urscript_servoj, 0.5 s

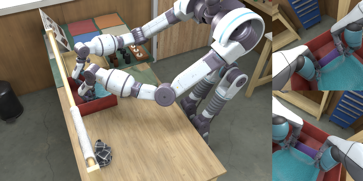R joints 61 30 -27 73 46 -82 11, 813 -297 67, -34 11 -93, 94 12 -33, 0, tips 19 43 154, 30 62 155, 6 64 153. L joints 69 -2 -45 64 26 -83 42, 803 -161 66, -34 -13 -93, -94 5 33, 0, tips 20 -43 154, 28 -63 155, 6 -63 154. Torso joints 495. Base. Camera 868 1005 1221, -22 -67 -71, -94 35 -4
servoj([1.0699, 0.5271, -0.4777, 1.2774, 0.7946, -1.4385, 0.1890]) # right
rq_move(255) # right
set_thumb([0.019, 0.043, 0.154]) # right
set_index([0.030, 0.062, 0.155]) # right
set_middle([0.006, 0.064, 0.153]) # right
servoj([1.2082, -0.0295, -0.7873, 1.1152, 0.4571, -1.4464, 0.7417]) # left
rq_move(255) # left
set_thumb([0.020, -0.043, 0.154]) # left
set_index([0.028, -0.063, 0.155]) # left
set_middle([0.006, -0.063, 0.154]) # left
set_torso([0.495])
set_base([0.000, 0.000, 0.0000])

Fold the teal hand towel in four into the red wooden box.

servoj([1.0894, 0.5119, -0.4848, 1.2324, 0.7911, -1.4278, 0.1716]) # right
set_thumb([0.024, 0.071, 0.143]) # right
set_index([0.029, 0.043, 0.147]) # right
set_middle([0.007, 0.057, 0.150]) # right
servoj([1.2380, -0.0243, -0.8214, 1.0680, 0.5003, -1.4130, 0.7457]) # left
set_thumb([0.025, -0.072, 0.143]) # left
set_index([0.029, -0.043, 0.146]) # left
set_middle([0.007, -0.056, 0.150]) # left
set_base([0.000, 0.000, 0.0001])
